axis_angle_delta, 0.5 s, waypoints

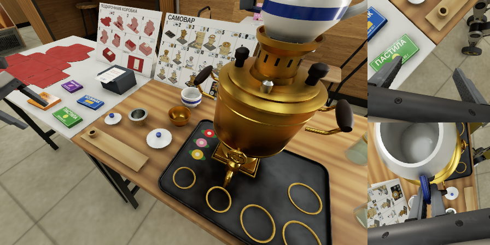R 453 -109 390, -10 -16 -98, -86 51 0, 9. L 488 468 101, 0 -49 -87, -100 -1 1, 92. Base. Head 0 46. Camera 121 0 440, 69 0 -72, 0 -100 0

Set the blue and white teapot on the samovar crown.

right position: 0.0 0.0 -1.0; rotation: -0.87 0.49 0.03 0.5; gripper: 0.0
left position: 0.0 0.0 0.0
base: 0.0 0.0 0.0
